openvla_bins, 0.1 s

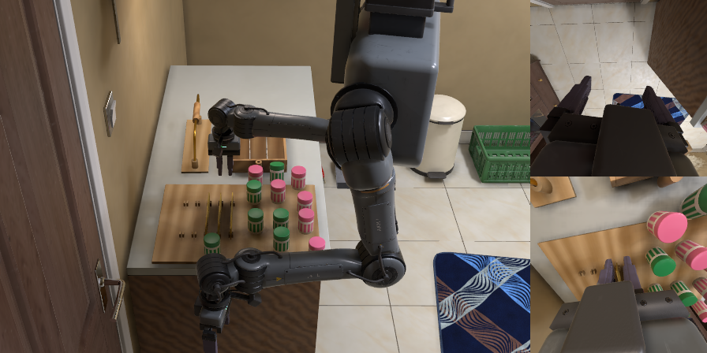R -123 -19 2129, -1 79 62, 100 0 1, 20. L -111 371 1600, -1 79 62, 21 -60 77, 94. Base. Camera 2253, 1 -79 -62

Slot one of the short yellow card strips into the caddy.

122 139 114 128 128 128 54 128 128 128 128 128 128 255 128 128 128
